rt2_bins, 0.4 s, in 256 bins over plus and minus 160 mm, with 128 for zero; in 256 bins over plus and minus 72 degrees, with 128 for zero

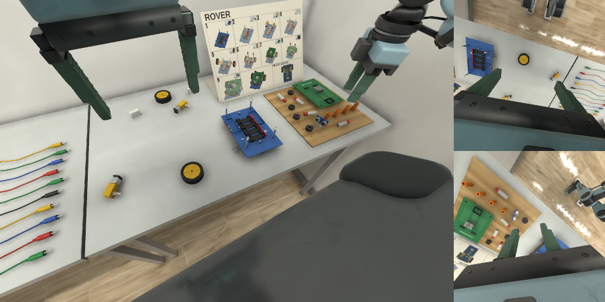R 400 -493 939, -1 0 -100, -76 65 1, 45. L 431 -34 1059, 0 0 -100, 0 100 0, 110. Base. Camera 210 -34 1198, 52 -27 -81, -46 -89 0

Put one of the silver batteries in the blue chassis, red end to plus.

0 130 60 74 128 129 176 190 128 128 128 128 128 128 0 128 128 128
